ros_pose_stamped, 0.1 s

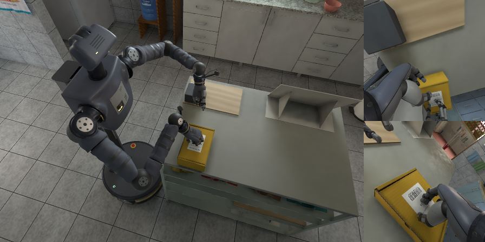R 494 8 962, -4 -7 -100, 97 24 -5, 28, tips 15 25 124, 23 68 125, 6 69 126, -10 40 67, -22 39 60. L 503 209 1021, 36 -86 -37, 13 -35 93, 17, tips 15 -25 124, 15 -69 125, 7 -44 74, -10 -40 66, -22 -39 59. Base. Camera 586 -565 2002, -15 54 -83, 96 28 1
right_pose: {position: {x: 0.4941, y: 0.0081, z: 0.9619}, orientation: {x: 0.617, y: 0.786, z: -0.040, w: 0.009}}
right_gripper: {position: 0.0281}
right_thumb: {thumb_x: 0.0149, thumb_y: 0.0250, thumb_z: 0.1240}
right_index: {index_x: 0.0235, index_y: 0.0676, index_z: 0.1250}
right_middle: {middle_x: 0.0065, middle_y: 0.0687, middle_z: 0.1258}
right_ring: {ring_x: -0.0098, ring_y: 0.0403, ring_z: 0.0665}
right_little: {little_x: -0.0217, little_y: 0.0390, little_z: 0.0600}
left_pose: {position: {x: 0.5035, y: 0.2086, z: 1.0210}, orientation: {x: 0.813, y: 0.156, z: 0.115, w: 0.550}}
left_gripper: {position: 0.0166}
left_thumb: {thumb_x: 0.0147, thumb_y: -0.0245, thumb_z: 0.1242}
left_index: {index_x: 0.0147, index_y: -0.0687, index_z: 0.1249}
left_middle: {middle_x: 0.0066, middle_y: -0.0436, middle_z: 0.0743}
left_ring: {ring_x: -0.0096, ring_y: -0.0405, ring_z: 0.0658}
left_little: {little_x: -0.0216, little_y: -0.0393, little_z: 0.0592}
base: {forward: 0.0000, left: 0.0000, turn_left: 0.000}

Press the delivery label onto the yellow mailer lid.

right_pose: {position: {x: 0.4930, y: 0.0081, z: 0.9673}, orientation: {x: 0.616, y: 0.786, z: -0.047, w: 0.007}}
right_gripper: {position: 0.0286}
right_thumb: {thumb_x: 0.0151, thumb_y: 0.0250, thumb_z: 0.1240}
right_index: {index_x: 0.0231, index_y: 0.0686, index_z: 0.1259}
right_ring: {ring_x: -0.0099, ring_y: 0.0403, ring_z: 0.0668}
right_little: {little_x: -0.0213, little_y: 0.0383, little_z: 0.0594}
left_pose: {position: {x: 0.5043, y: 0.2088, z: 1.0206}, orientation: {x: 0.813, y: 0.156, z: 0.115, w: 0.550}}
left_gripper: {position: 0.0168}
left_thumb: {thumb_x: 0.0148, thumb_y: -0.0248, thumb_z: 0.1243}
left_index: {index_x: 0.0144, index_y: -0.0689, index_z: 0.1249}
left_middle: {middle_x: 0.0066, middle_y: -0.0436, middle_z: 0.0742}
left_ring: {ring_x: -0.0097, ring_y: -0.0406, ring_z: 0.0659}
left_little: {little_x: -0.0215, little_y: -0.0392, little_z: 0.0593}
